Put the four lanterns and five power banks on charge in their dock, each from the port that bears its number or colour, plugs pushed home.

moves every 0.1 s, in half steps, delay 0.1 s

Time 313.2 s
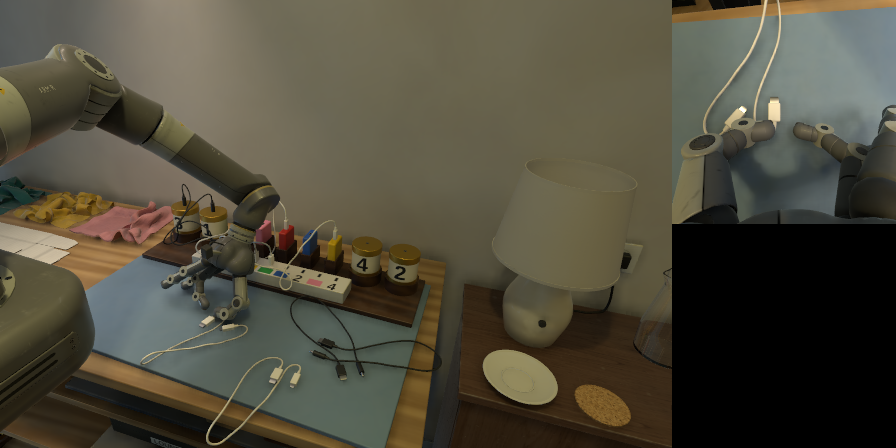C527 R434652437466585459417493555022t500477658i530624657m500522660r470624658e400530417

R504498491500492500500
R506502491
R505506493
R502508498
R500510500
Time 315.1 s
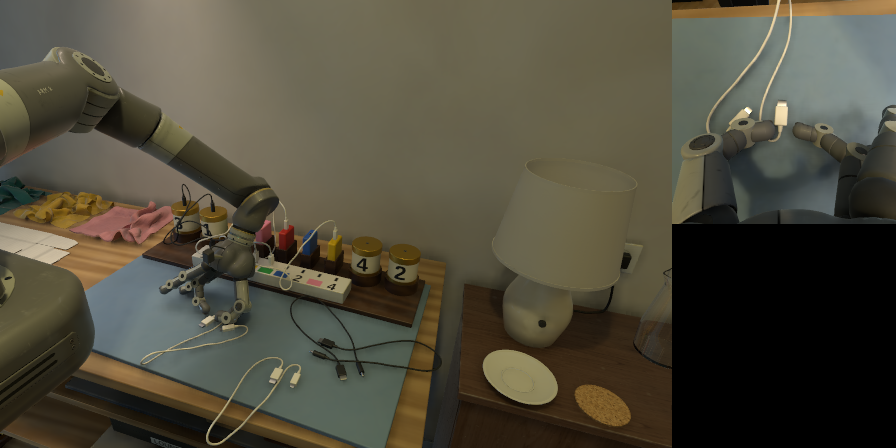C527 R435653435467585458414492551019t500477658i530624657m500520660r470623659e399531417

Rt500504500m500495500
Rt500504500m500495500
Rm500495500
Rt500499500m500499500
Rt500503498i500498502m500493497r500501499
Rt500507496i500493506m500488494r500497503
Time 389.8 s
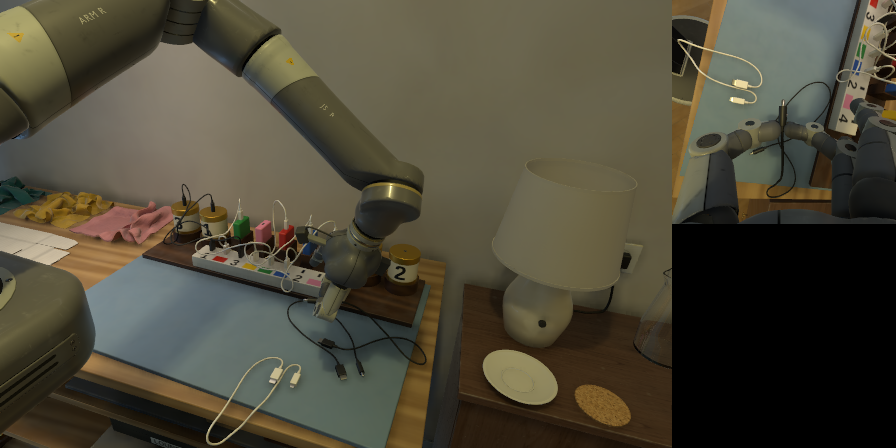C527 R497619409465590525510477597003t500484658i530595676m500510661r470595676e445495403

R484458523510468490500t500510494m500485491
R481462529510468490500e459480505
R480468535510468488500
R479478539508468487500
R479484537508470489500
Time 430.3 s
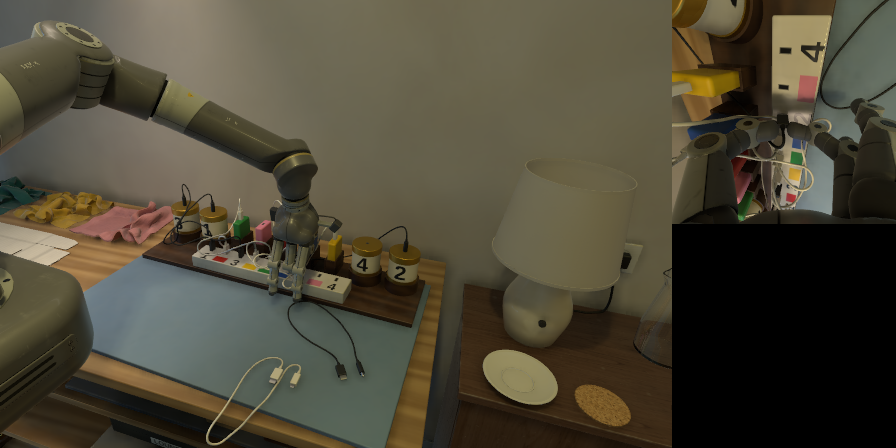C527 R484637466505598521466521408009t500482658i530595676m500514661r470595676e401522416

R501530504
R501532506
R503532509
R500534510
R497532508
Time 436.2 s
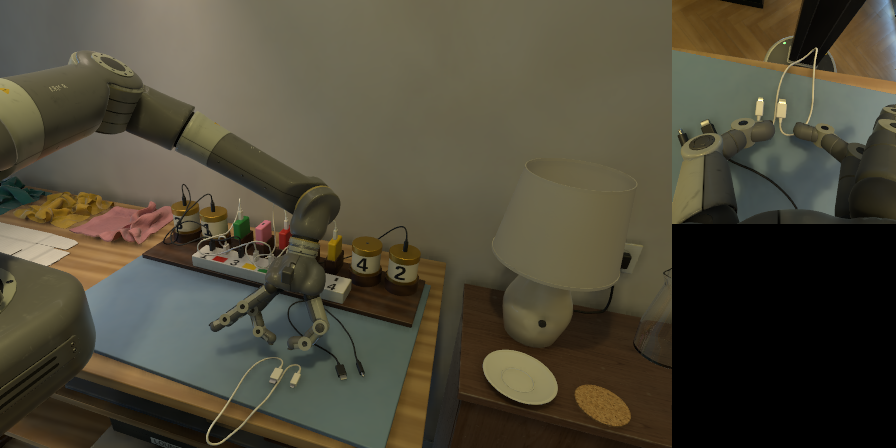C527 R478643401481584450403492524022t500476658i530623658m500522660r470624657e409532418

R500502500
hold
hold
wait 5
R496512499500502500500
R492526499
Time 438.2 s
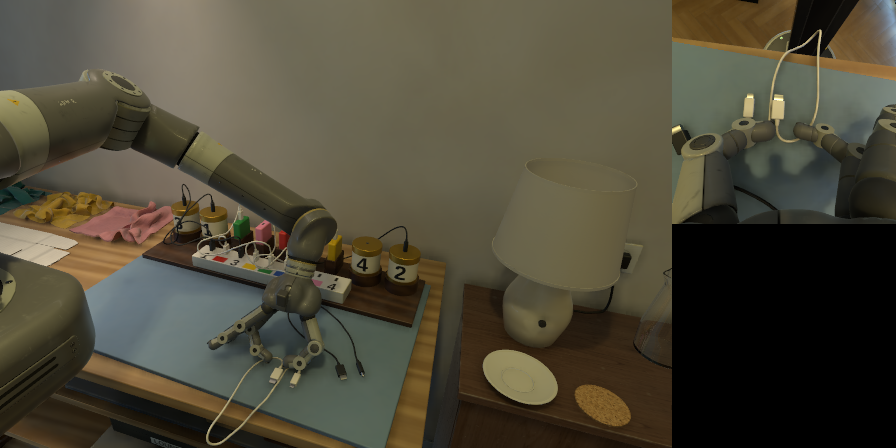C527 R476653400479585451404493527021t500478657i530623658m500522660r470624657e411538418

R503502492t500497502
R500502490
R498502489t500496503
R498502489t500496503
Rt500496503
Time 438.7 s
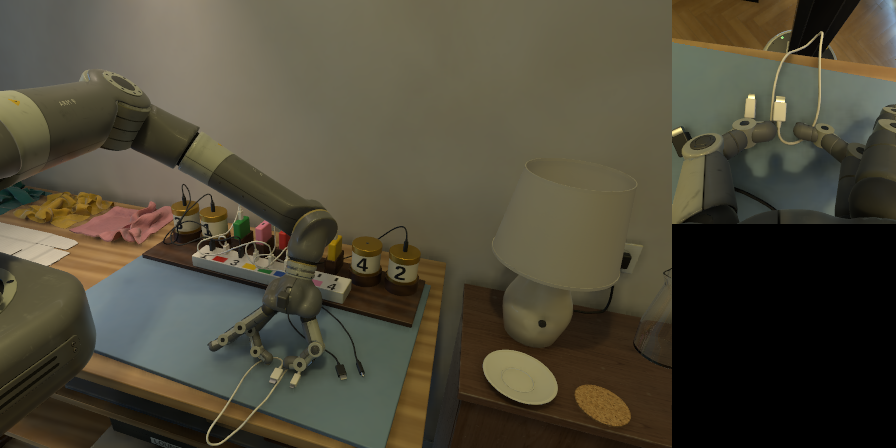C527 R476653400480585451404493527020t500478656i530623658m500522660r470625657e411538418

Rt500495504
hold
R499504492
R499504492t500495504
Rt500494504
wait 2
R501502496t500494504
R500500500
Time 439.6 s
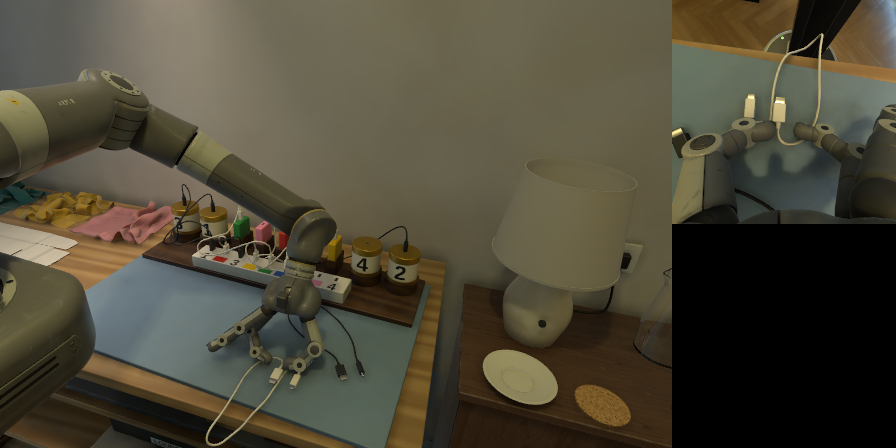C527 R476653399480585451404493527021t500478657i530623658m500522660r470625657e411538418

R496500499t500494504e498506500
R494502499
R492504499t500495503
R490506498t500496502
R488506498
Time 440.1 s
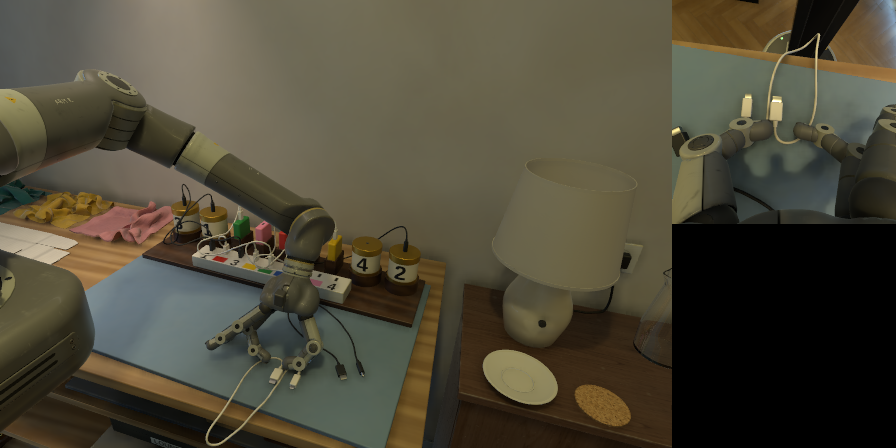C527 R475653400480585451404493527025t500474659i530623658m500522660r470625657e409538418

R488506498t500499502
R490506498t500500501
Rt500502501
Rt500504500
Rt500505500
Rt500506500
Rt500507499
hold
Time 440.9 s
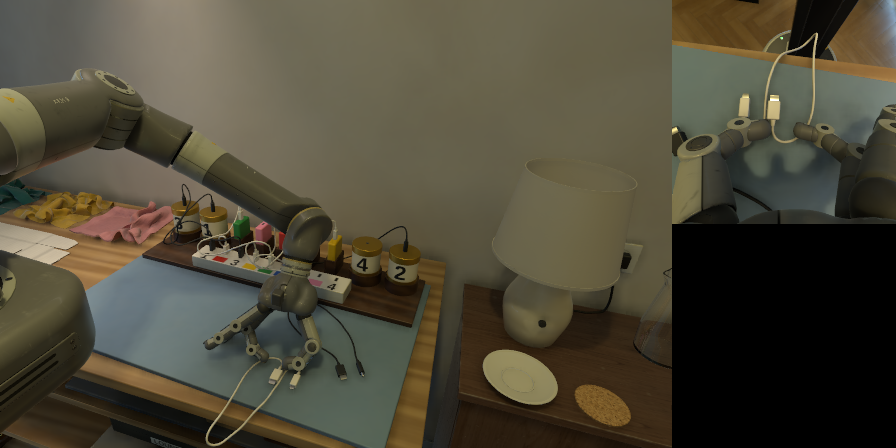C527 R474653400480585451404494527027t500472660i530623658m500522660r470625657e408538418

Rt500508498
hold
Rt500508497
Rt500508497
hold
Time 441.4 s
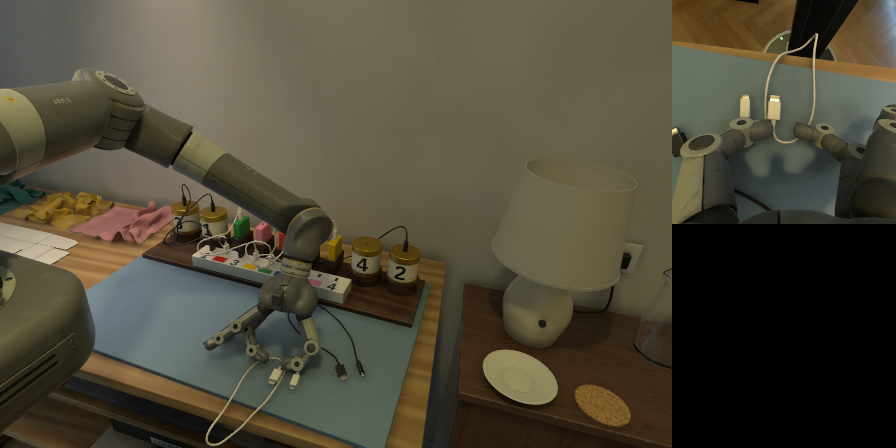C527 R474653400480585451404494527024t500475659i530623658m500522660r470625657e408538418

Rt500507497
hold
Rt500504498
hold
Rt500501500
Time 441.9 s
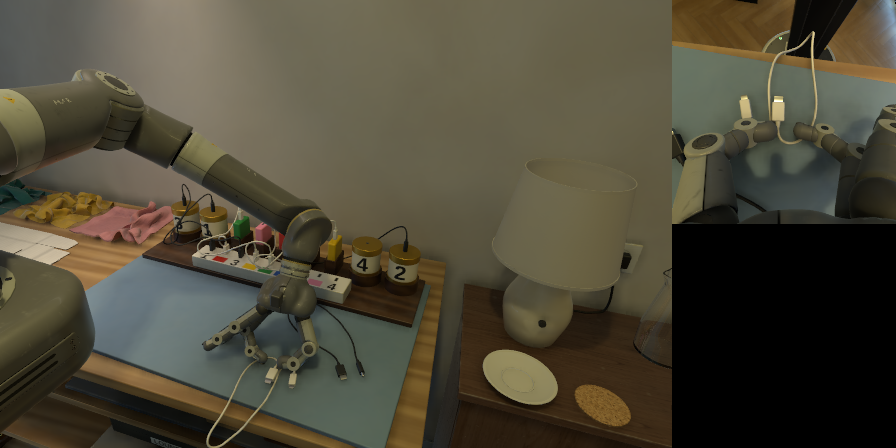C527 R474653400480585451404493527019t500480657i530623658m500522660r470625657e408538417

hold
R498498500t500499500
R502492500
R504484503t500498501
R506478503t500497501
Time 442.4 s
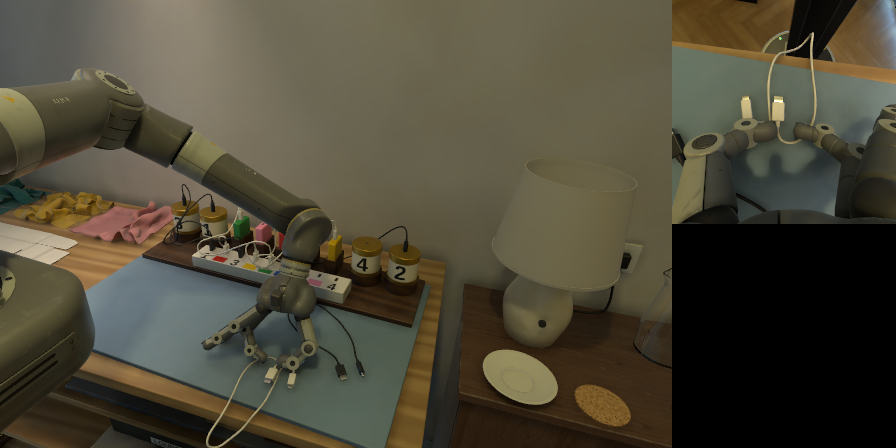C527 R474653400479585451404493527019t500480657i530623658m500522660r470625657e409538418

R505476505
R503474507
R503474507
R503478505
R502486502
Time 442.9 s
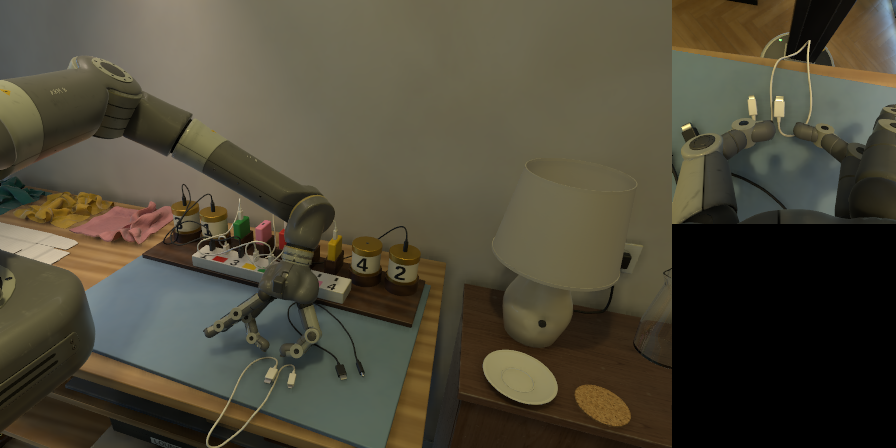C527 R475646402479585451404493527021t500477658i530623658m500522660r470625657e408533418

hold
hold
hold
R500500500
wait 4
R511504494500496500500t500501500m500498500
R523508486500490500500
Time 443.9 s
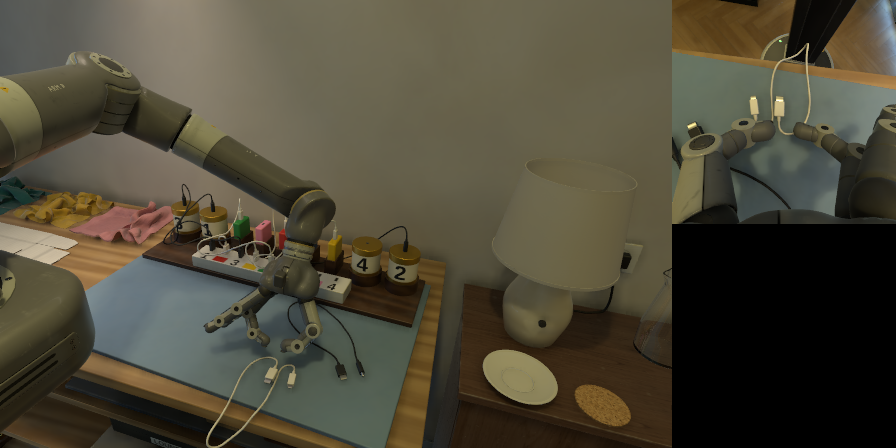C527 R475644402479585451404492527021t500477658i530623658m500522660r470625657e408532418

R528512481500486500500
R528514479500484500500
R526514480500484500500
R521514483500486500500
R514516488500490498500
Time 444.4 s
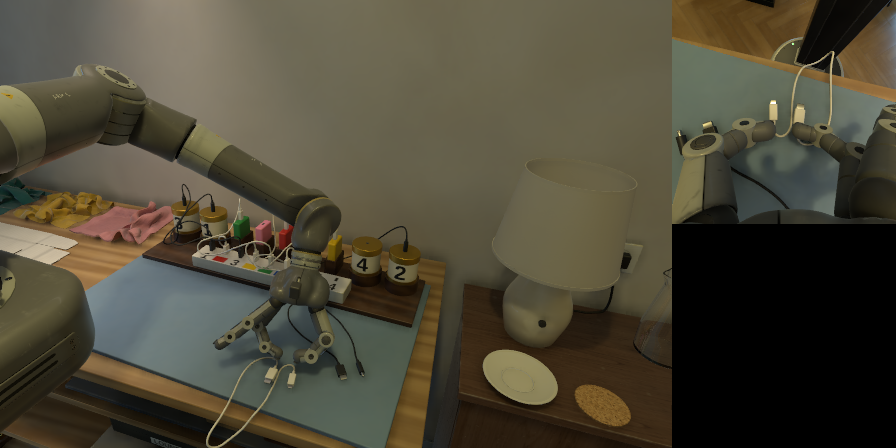C527 R482647397485584449401492515019t500478658i530623658m500520660r470625657e410537418

R505518493500494498500
R500516498
R500516498e496518499
R500516498
R500512498
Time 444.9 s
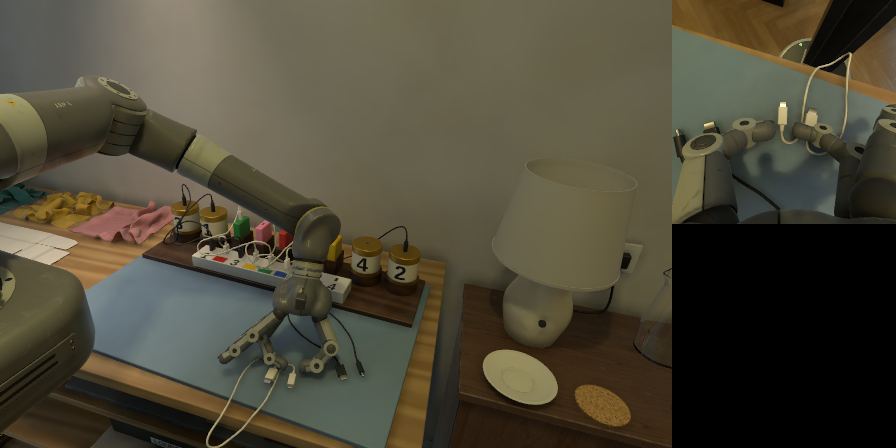C527 R484652395489585448401493510019t500478658i530623658m500520660r470625657e409541417

R500506500
hold
hold
Rm500502501
hold
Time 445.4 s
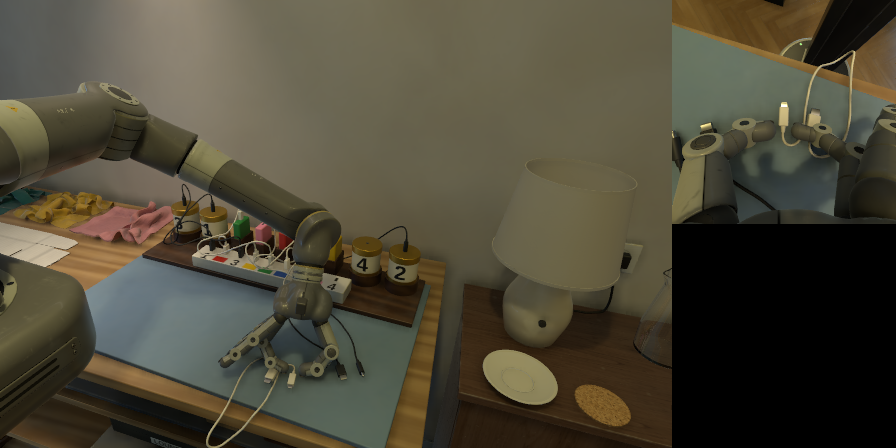C527 R484654395488585448401492510018t500478658i530623658m500519659r470625657e410543417

hold
hold
hold
Rm500502502
hold
Rm500503502
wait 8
Rm500503502
hold
hold
Rt500505500m500496501
hold
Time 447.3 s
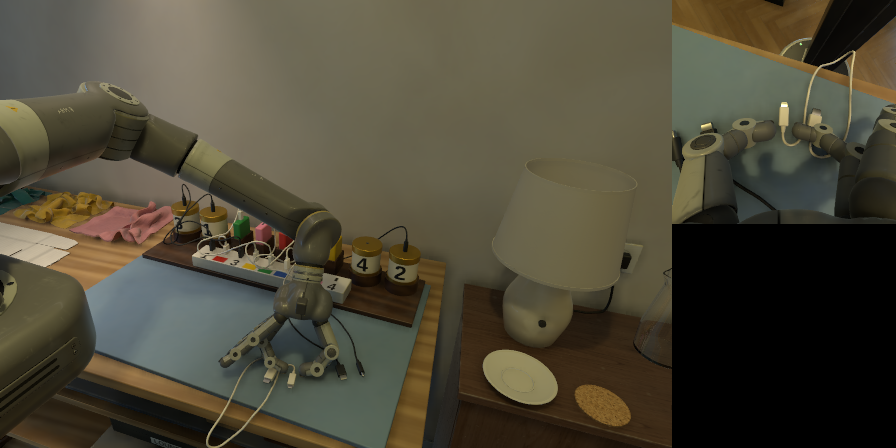C527 R484653395488585448401492510019t500478658i530623658m500520660r470625657e410542417

Rm500495500
Rt500504500m500495500
Rm500495500
Rt500503500m500495500
Rt500499500m500499500
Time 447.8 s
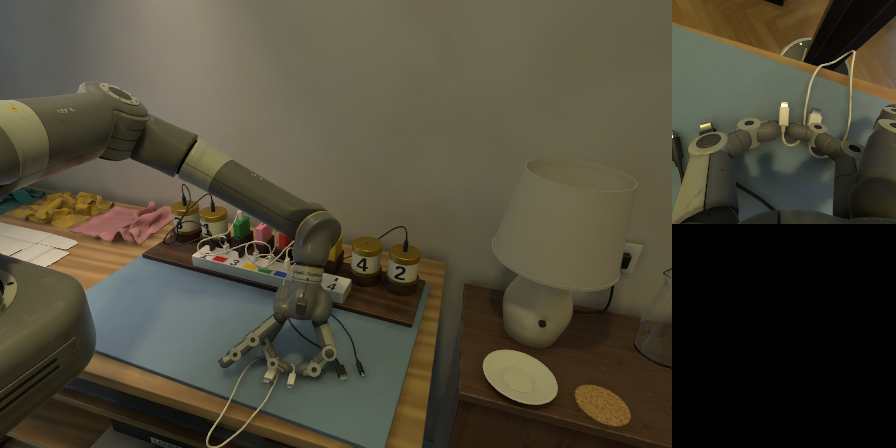C527 R484654395488585448401492510006t500484658i530623658m500513660r470625657e410543417

Rt500502498i500499500m500495497r500497503
Ri500498502r500494505
Rt500503498i500498502
Rt500504498i500499501m500494497
Ri500498501r500492506
Rt500505498i500497502m500493497
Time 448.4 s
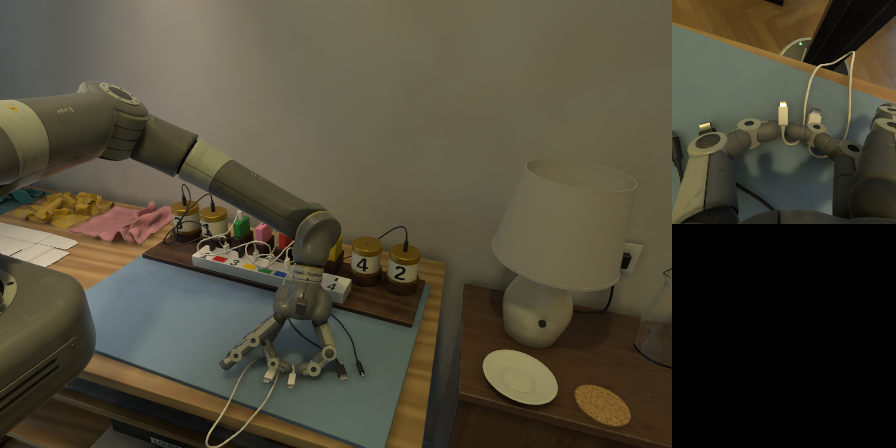C527 R484654395488585448401492510006t500483658i530620661m500512660r470623658e410542417

hold
R500500498t500506497i500493505m500491496r500492506
R502490498i500492506m500490495
R507480495
R519482485t500507496i500494504m500488494r500492506
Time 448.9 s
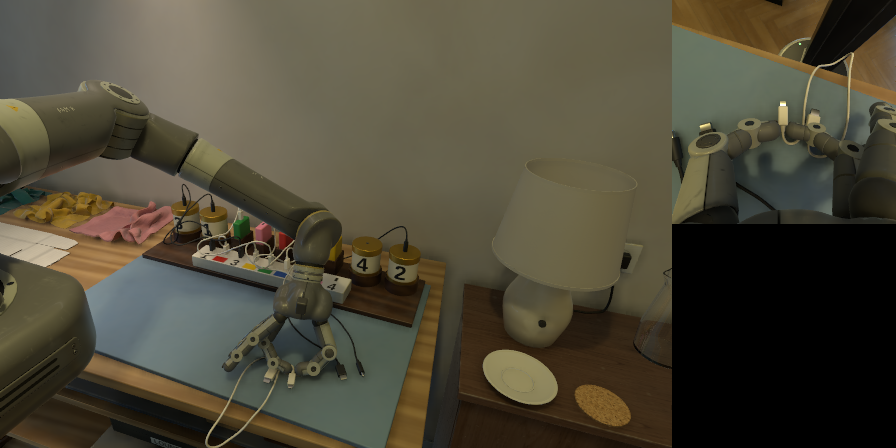C527 R484653395488585448401492510005t500484658i530612667m500512660r470618662e410542417

R533490475i500495503m500489494r500492505
R542496469t500505497i500495503m500493496r500492505
R542500469i500495503r500492505
R535506474i500495503m500492496r500492505
R528512481i500496502r500492505
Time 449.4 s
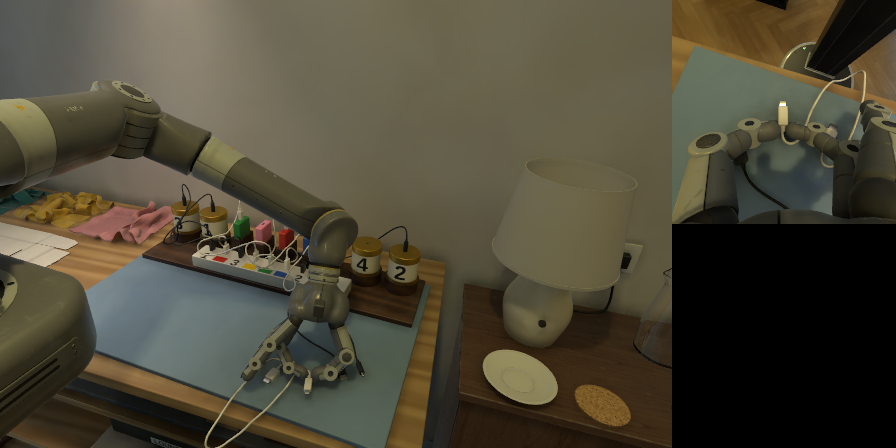C527 R493650389488585448401492510005t500484658i530605672m500512661r470607670e416542417

R516518489i500497501r500492505
R507520493t500506497i500498501m500490495r500492505
Rt500507496i500497501m500489494r500492505
Rt500508496i500496502m500487493r500492505
Rt500509495m500486492r500492505
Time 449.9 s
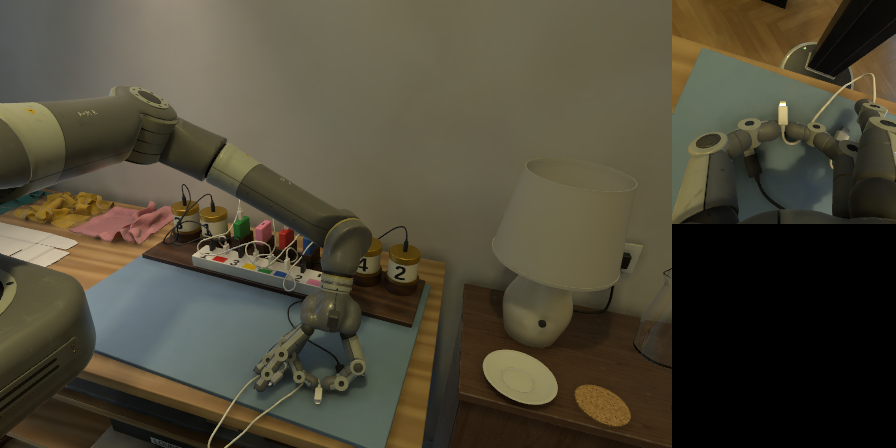C527 R497653386486585449401489510005t500484658i530599674m500512661r470615664e422543417

Rt500510494i500497501m500485491
hold
hold
R498504500r500492505
R498502500t500505496i500509496m500491494r500497502
R498500500t500498499i500517491m500502498r500504497
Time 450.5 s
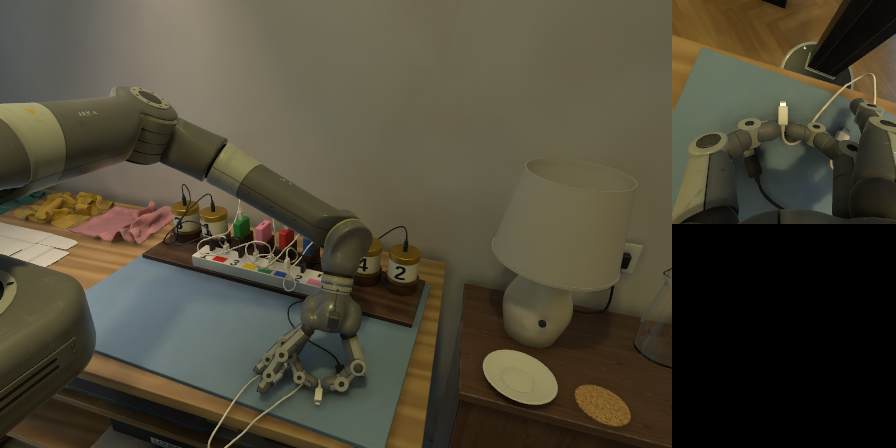C527 R497653386486585449401490510005t500484658i530595676m500512661r470616664e422543417

Rt500493500i500526483m500509499r500509494
Rt500492500i500521485m500510500r500509493
Rt500494500i500514489r500507495
Rm500503501r500502498
hold
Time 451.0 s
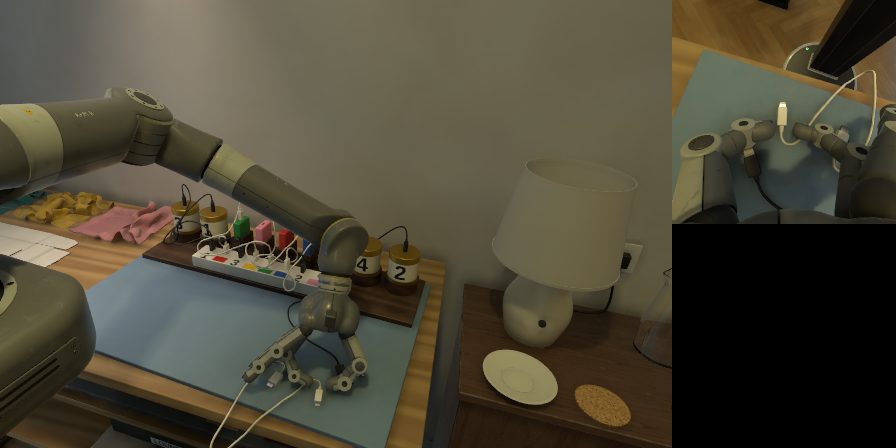C527 R497653386488585448401492510021t500477658i530623658m500521660r470626656e420544417

hold
hold
R500488500
R501476504r500503497
R496470509
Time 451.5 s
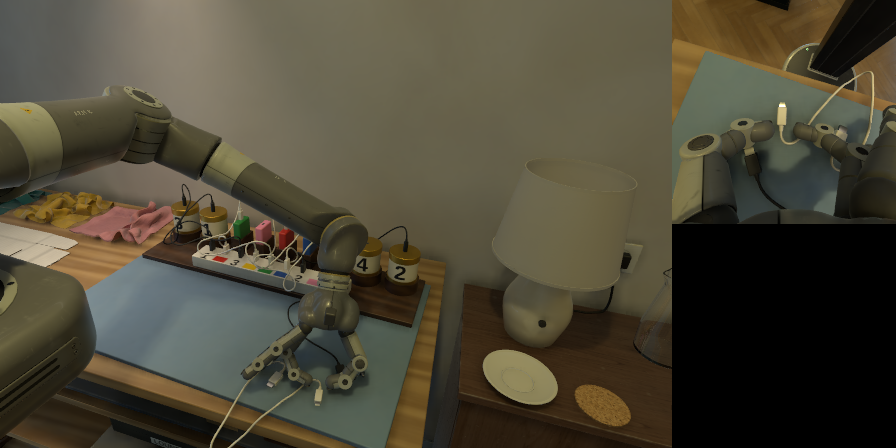C527 R497651386488585448401493510022t500476657i530624657m500522660r470621660e419543417

R490472512500502500500r500503497
R478480518500506500500
R465488524500508500500e477486502
R459492527500510502500t500501500r500503497e473490501
R457494527500510502500r500503497e482486501
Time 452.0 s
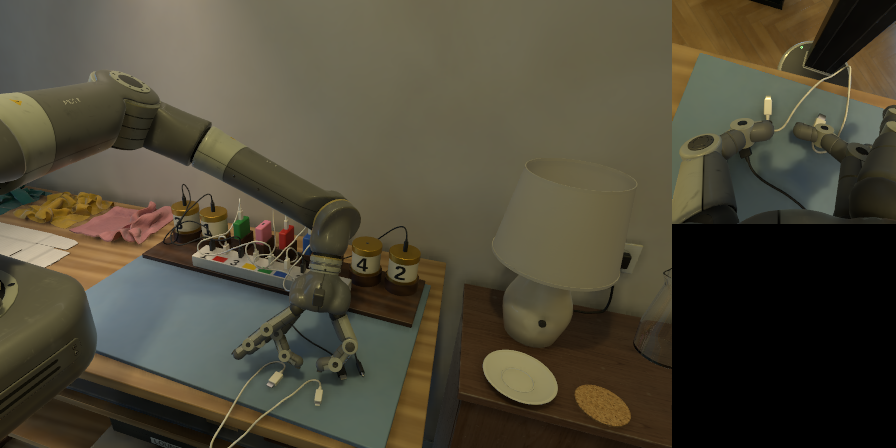C527 R491645391486585449401493514023t500476658i530624657m500522660r470620661e415538418

R456494529500510500500r500503497
R456496529500510500500r500503497
R457496525500508502500r500503497
R461496524500508502500r500503497
R474498518r500503497
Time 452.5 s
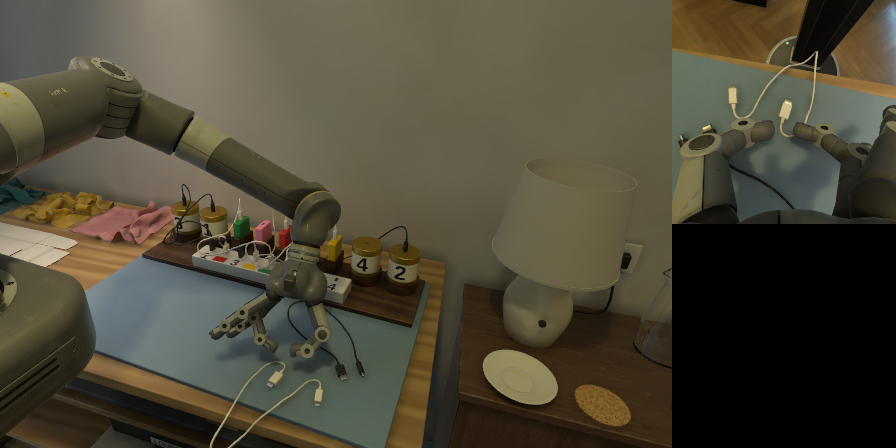C527 R478644399482585450403493523022t500476657i530624657m500522660r470617664e409533418

R486498512500502500500r500504496
R493498505
Rr500506495
hold
hold
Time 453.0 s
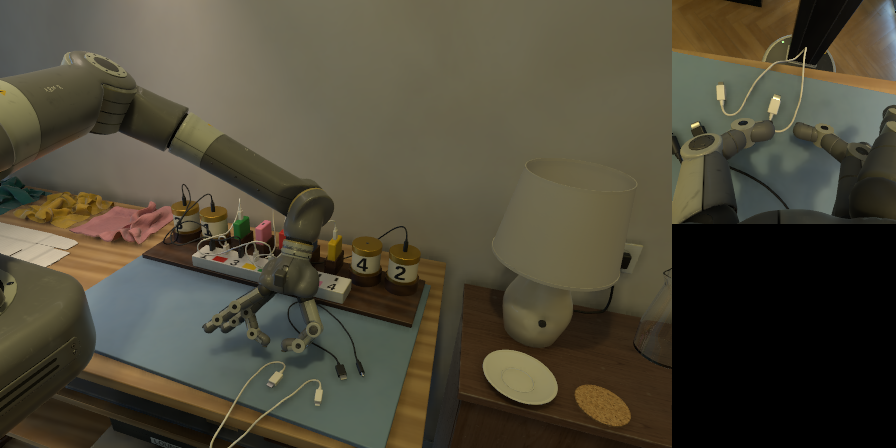C527 R475643401481585450403493525022t500476657i530624657m500522660r470616664e407532418

Rr500505496
Rr500505496
Rr500505496
Rr500504496
Rr500503497
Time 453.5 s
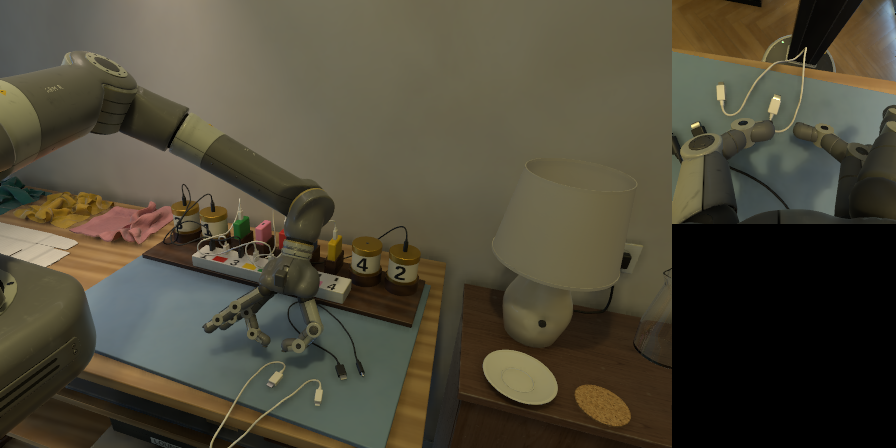C527 R475643401481585450403493525022t500476657i530624657m500522660r470622659e407532418

hold
R500502498500502500500
R504512491500510500500
R507522483500520500500
R512528478500526500500
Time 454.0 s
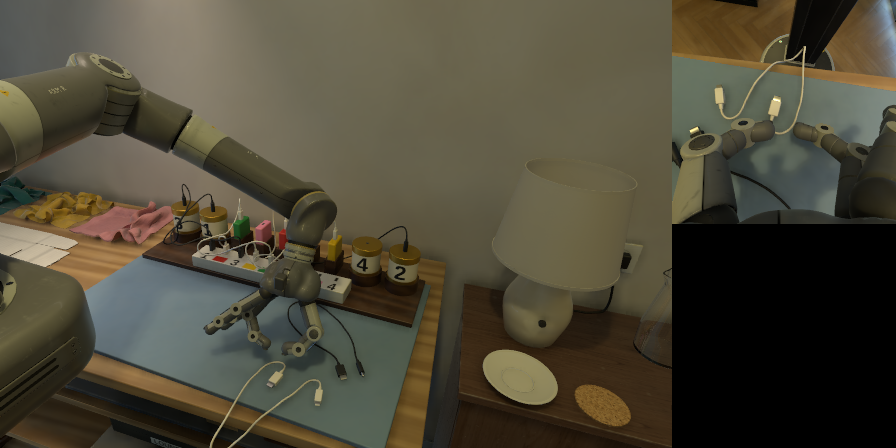C527 R476645400478585451405493530022t500476657i530624657m500522660r470624657e409532418

R512528478500526500500
R509526483500520500500
R504524491500510500500
R501520496500504500500
R500514498
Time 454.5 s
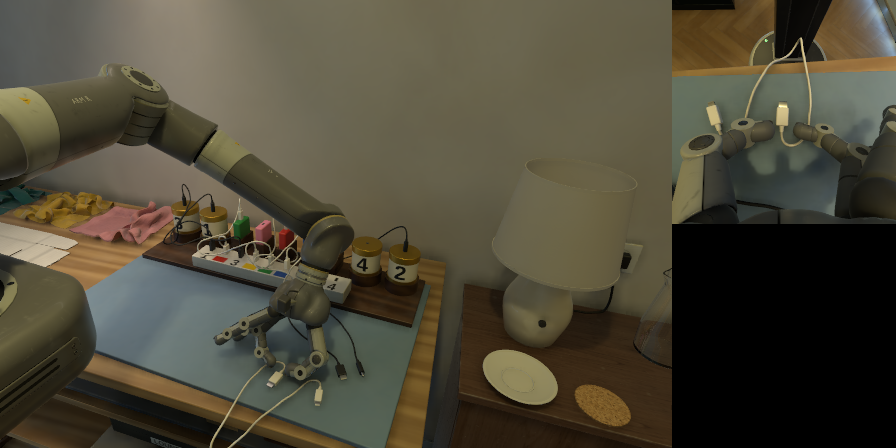C527 R478652395470584456412493546022t500476657i530624657m500522660r470624657e419536417

R500508500
hold
hold
Rt500500501
Rt500504501m500495500
hold
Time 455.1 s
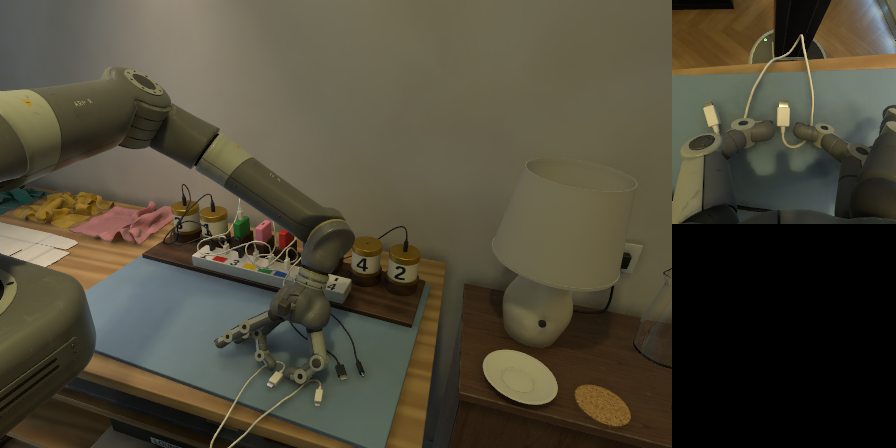C527 R478654395470584456412493547021t500477657i530624657m500521660r470625656e420537417

Rt500504500m500495500
Rt500504500m500495500
Rt500504500m500495500
Rm500495500
Rt500499499m500499499
Rt500502498i500498502m500495497r500497503
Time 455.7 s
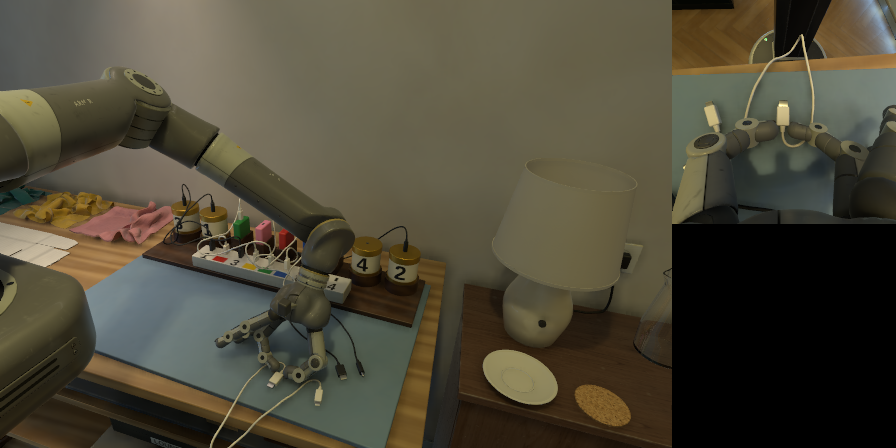C527 R478654395470584456412493547010t500481658i530624657m500514661r470625656e420537417

Ri500494505r500494505
Rt500503499i500493506m500495498r500493506
Ri500494505
Rt500504498i500494504m500494497r500493506
Rt500505498i500495504m500493497r500492506
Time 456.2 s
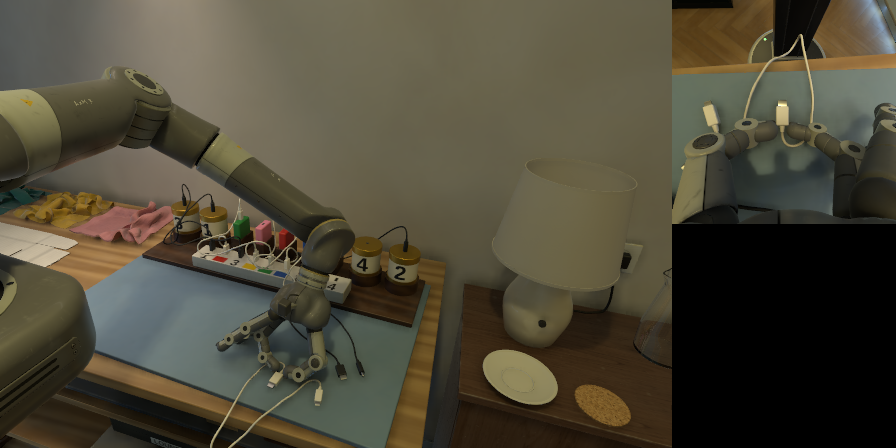C527 R478654395469585456412492547010t500480658i530617663m500513660r470623658e420537417

R500496500i500494504
R500486500t500506498i500494504m500492496r500492506
R500474498t500506497m500490495r500492506
R498464498t500507497i500494503r500492505e484482501
R500460500t500506497i500492505m500491495r500492505e484482501
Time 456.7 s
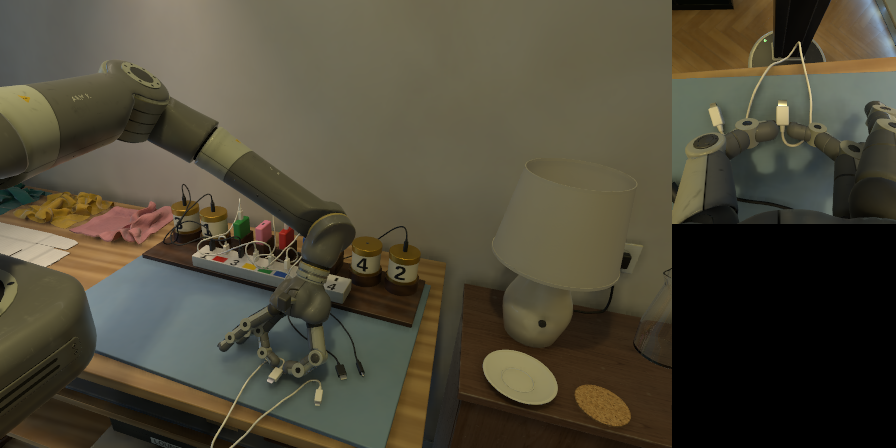C527 R478650395469585456412492547009t500481658i530609669m500514661r470614665e419535417

R500464500t500505498i500492505m500492496r500492505e490478500
R500474500i500492504r500492505
R500482500i500494503r500492504
R500488500i500495502r500492504
R500494500t500505497i500497502r500493504
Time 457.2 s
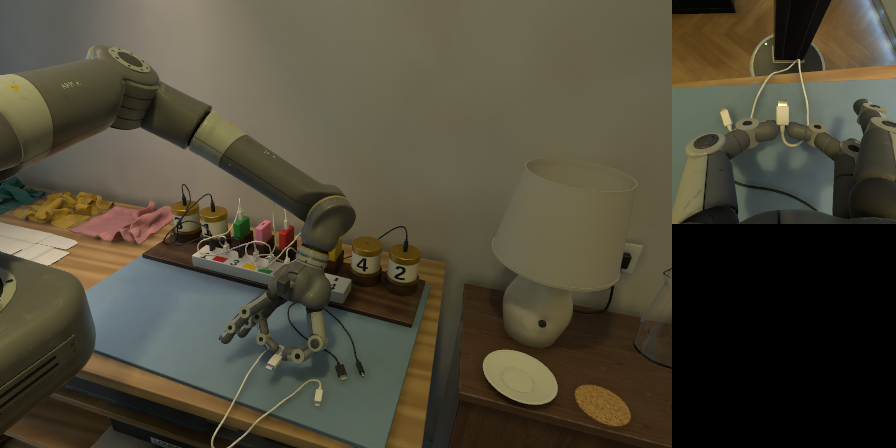C527 R478642395470585456412493547009t500481658i530598675m500514661r470602672e416530417

hold
Ri500498501r500496502
hold
R500492502502498502500
R499474504504496503500
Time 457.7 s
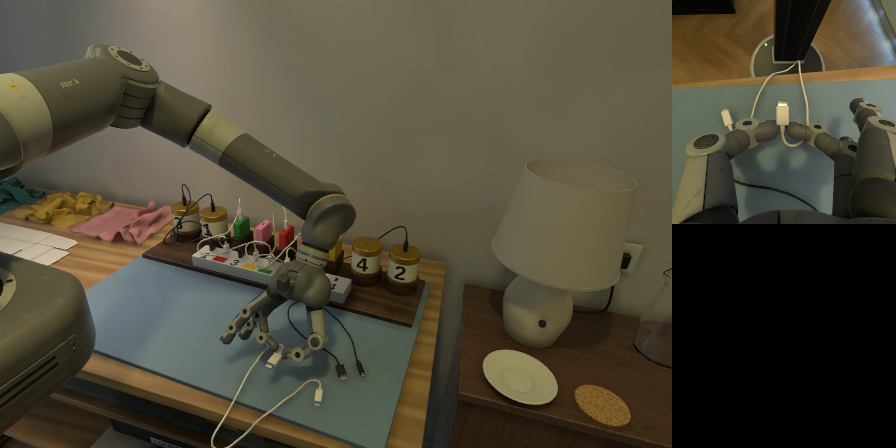C527 R478641395470584456412493546009t500481658i530594676m500514661r470595676e416529417

R499452506508492503500
R496432509511488506500
R496416513515482509500
R495408519518478511500t500506497m500490495e478428486
R491410527520476512500t500507496m500488494
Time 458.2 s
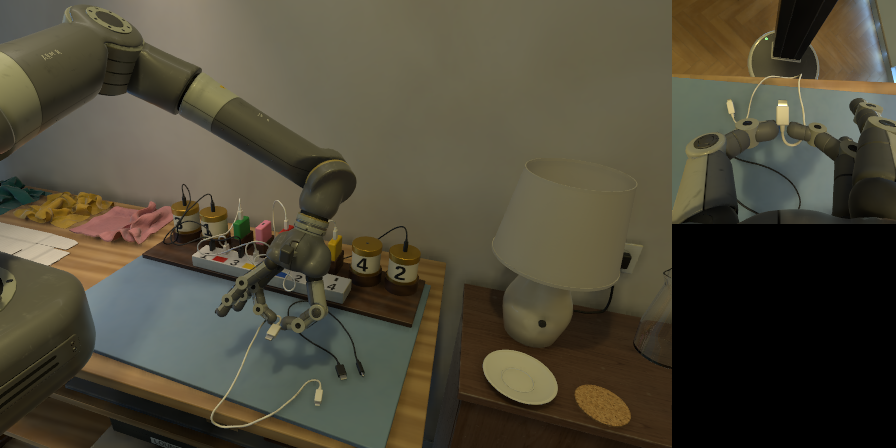C527 R477624399470587462407483534009t500481658i530594676m500514661r470594676e413516416

R487420538521474510500t500508496m500487493
R483438550521474510500t500509495m500486492
R481456560521474510500m500484491
R480472568521474510500t500510494
R479484571521474508500
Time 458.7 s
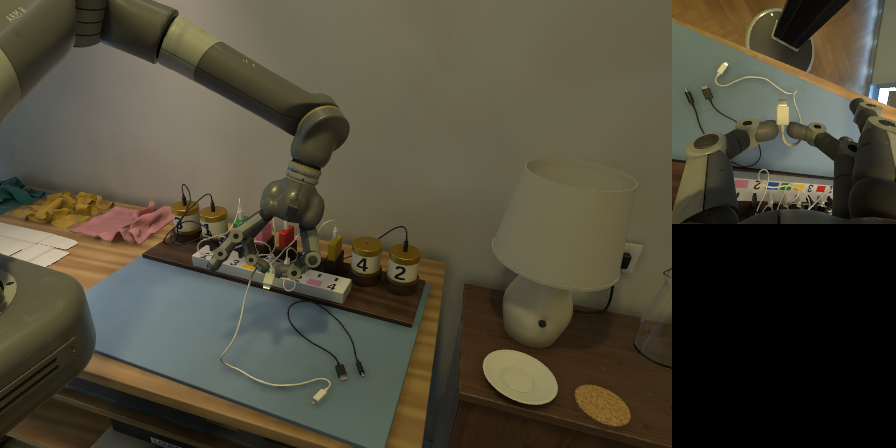C527 R472606412470591472405470505009t500481659i530594676m500513661r470594676e408499411

R479492569521474508500
R478496567521474506500t500508495m500487492e492494497
R480498568523474506500t500509494m500485491e490496498
R480496568523472506500
R480496566522474504500
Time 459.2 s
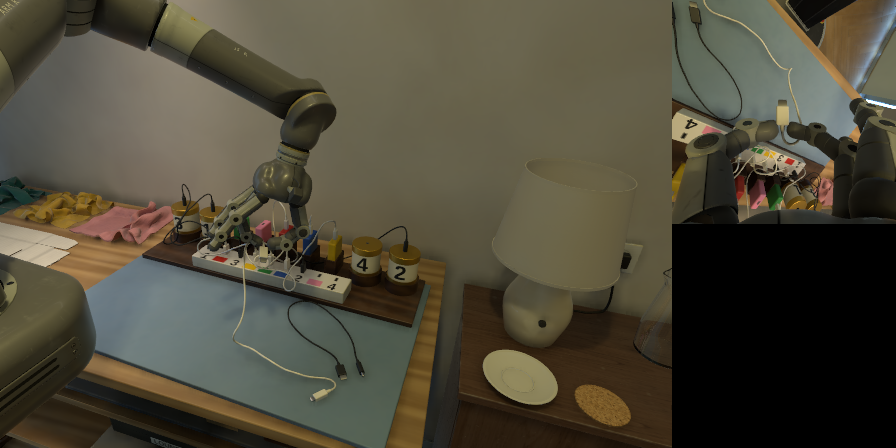C527 R466604432469594483410466473009t500481658i530594676m500514661r470594676e406496409

R478496565522474502500
R478496565524472502500t500508495m500487492
R480496566522472502500t500509495m500485491
R480496568522474502500
R479496569522474502500
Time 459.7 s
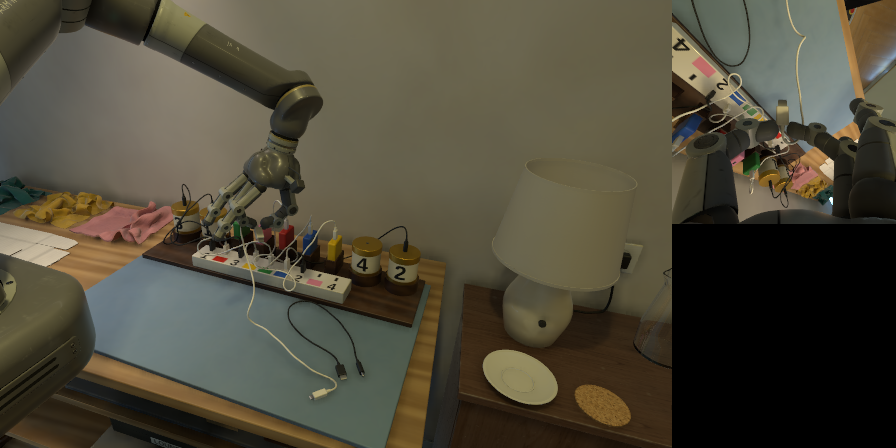C527 R460603450470595495422472444009t500481658i530594676m500513661r470594676e404495409

R477494569522472500500
R477496571523472498500e491510503
R476496575523472498500e491514504
R476496577523474498500e497514506
R475498581523474498500e501516506
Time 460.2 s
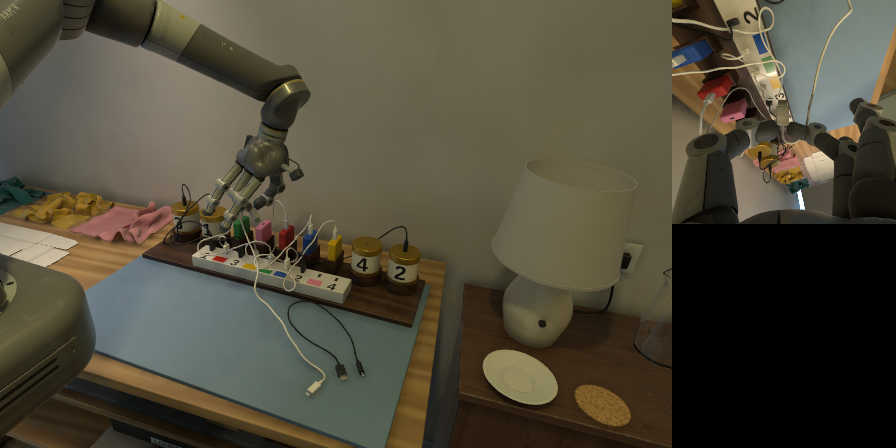C527 R454602471470595506441487421009t500481658i530594676m500513661r470594676e404497410

R472498586523474496500e503520509
R472510590521474496500e506534513
R472530586519476495500
R479554573517482497500
R485576550511490498500
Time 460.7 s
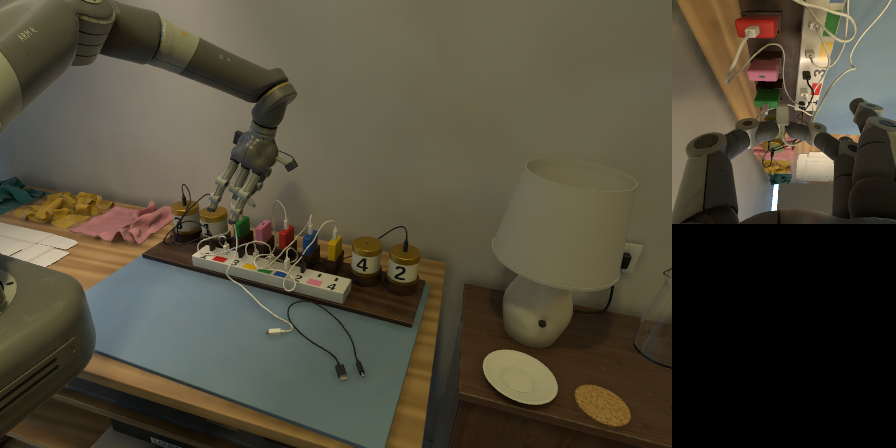C527 R446606495471594517462505408009t500481658i530594676m500513661r470594676e405506413

R493578527506496499500
R500558510
R504536501
R505522497t500508495m500486492
R507516495t500506497i500499500m500490495r500499501
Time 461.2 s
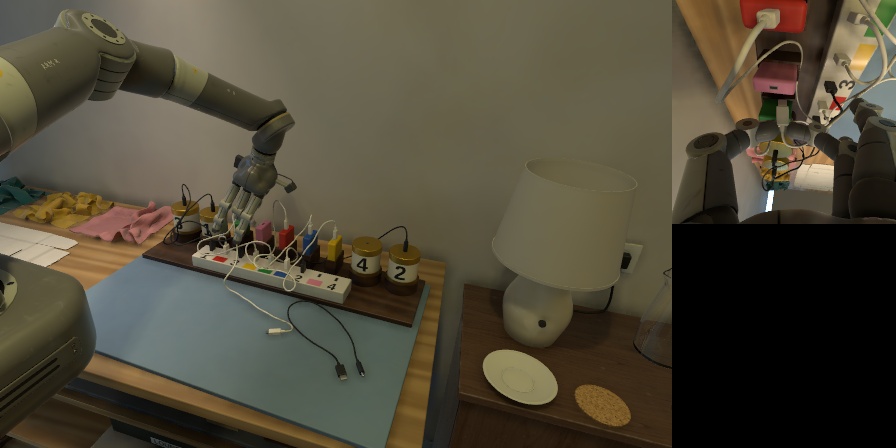C527 R445622501470594519466508406009t500481658i530594676m500513661r470594676e409518416

R511512496t500505497m500491495
R515508495
R518502493
R516498493i500501500
R511498494
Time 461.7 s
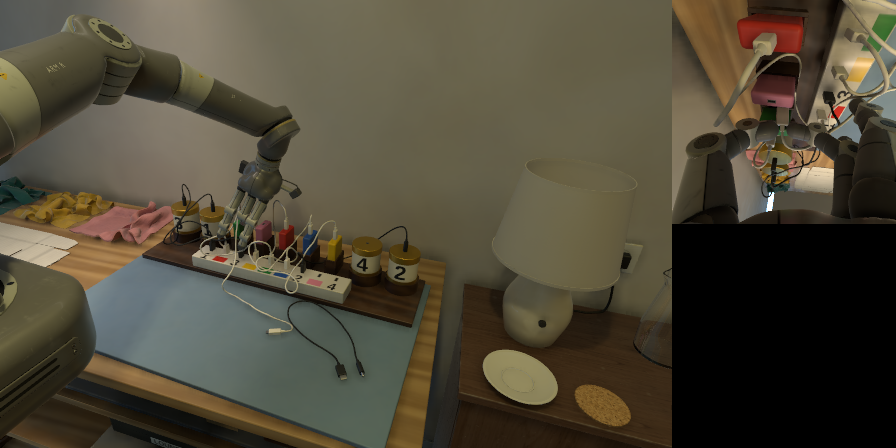C527 R448624499470594519465508407009t500481658i530594676m500513661r470594677e410520417

R509498497
R504498499
R499490496
R494476489
R491464480
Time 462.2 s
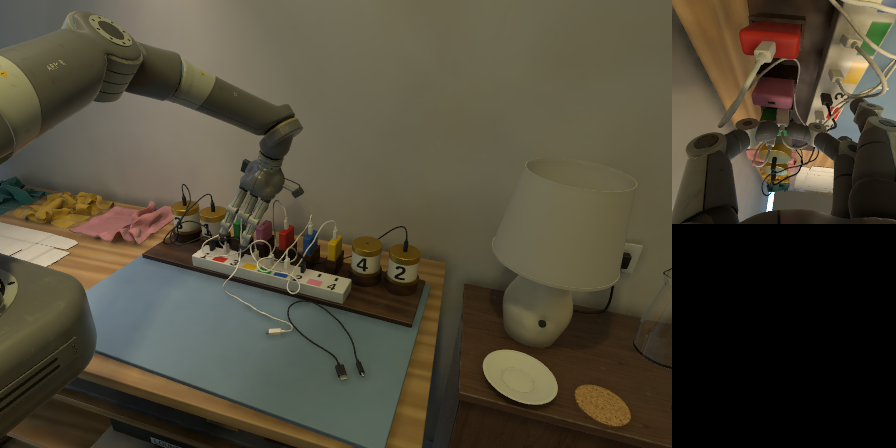C527 R449622498471594520465508407009t500481658i530595676m500513661r470594677e411519416

R488456477502500498500
R495454473
R507454463e478460488
R532464455502500500500r500501499
R560482450504498499500t500506497
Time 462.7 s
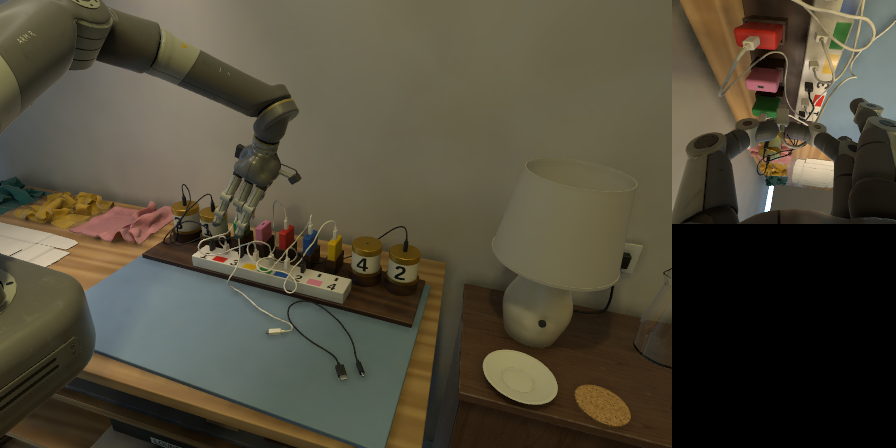C527 R449610490471593521465511407009t500481658i530595676m500513661r470594677e404507413

R579494445t500505497
R581498445502500498500t500506497
R581500445504500499500t500505497
R579500445504500499500
R581498445502500498500t500506497e543500498
